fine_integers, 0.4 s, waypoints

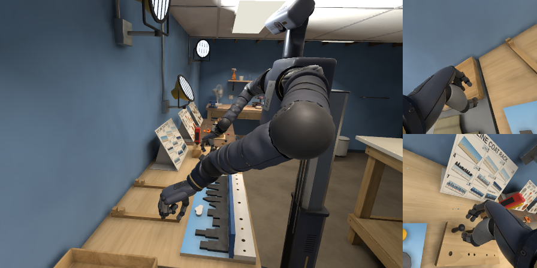R 375 -420 137, 0 0 -100, 86 -51 0, 35, tips 15 22 124, 24 72 126, 6 72 125, -10 40 66, -22 39 59. L 442 317 183, 11 2 -99, -98 -18 -11, 19, tips 15 -23 124, 16 -70 125, 6 -43 74, -10 -40 66, -22 -39 60. Base. Camera 310 877 614, 8 -96 -27, -100 -9 4
37455,-41969,13705,27295,15485,6,3518,1492,2168,12438,2355,7202,12568,621,7170,12538,-976,4016,6586,-2151,3892,5917,44249,31745,18346,-23445,19565,-1138,1902,1533,-2263,12394,1563,-7007,12542,581,-4323,7396,-959,-3990,6568,-2156,-3905,5986,0,0,0

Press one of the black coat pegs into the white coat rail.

37663,-41962,11713,27294,15484,7,3536,1479,2219,12455,2352,7173,12576,619,7188,12544,-979,3995,6556,-2135,3870,5874,44237,31727,18324,-23445,19566,-1137,1907,1531,-2197,12390,1549,-6996,12537,570,-4329,7412,-961,-3996,6526,-2141,-3905,5990,7,0,-4
